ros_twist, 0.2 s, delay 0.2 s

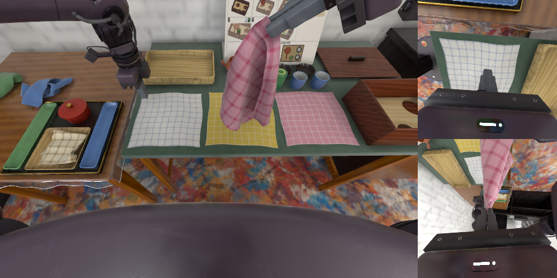R 401 -105 1115, 22 70 -68, -97 9 -22, 2. L 530 217 841, 0 0 -100, 100 -1 0, 0. Base. Head 0 60. Camera 122 -2 1249, 50 0 -87, 0 -100 0

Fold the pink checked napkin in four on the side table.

right_twist: {linear: {x: 0.003, y: 0.002, z: -0.001}, angular: {x: 0.00, y: 0.00, z: 0.00}}
right_gripper: {position: 0.004}
left_twist: {linear: {x: 0.002, y: 0.001, z: -0.002}, angular: {x: 0.00, y: 0.00, z: 0.00}}
left_gripper: {position: 0.000}
cmd_vel: {linear: {x: -0.004, y: 0.188}, angular: {z: 0.00}}
head: {pan: 0.00, tilt: 0.00}
